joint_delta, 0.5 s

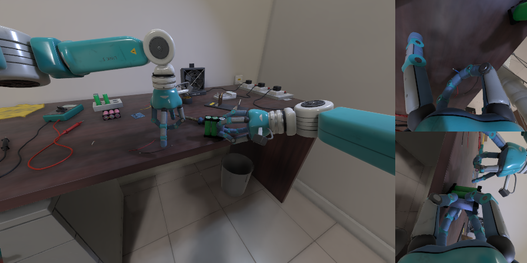R joints 60 -8 -25 31 97 -63 -45, 507 171 797, -13 94 -31, 68 31 66, 24, tips 0 -18 123, 19 0 123, 0 19 123, -19 0 123. L joints 42 59 -41 110 -111 97 -8, 424 312 790, -1 1 -100, 53 -85 -1, 0, tips 0 5 111, 83 0 118, 0 -5 111, -83 0 118. Torso joints 375. Camera 155 47 991, 74 45 -49, 52 -86 0

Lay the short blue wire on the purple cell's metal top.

R500500500501500500500485t500505498i494500498m499493497r507500497 L513502503502512511491500t500497498i502500500m500504497r503500502
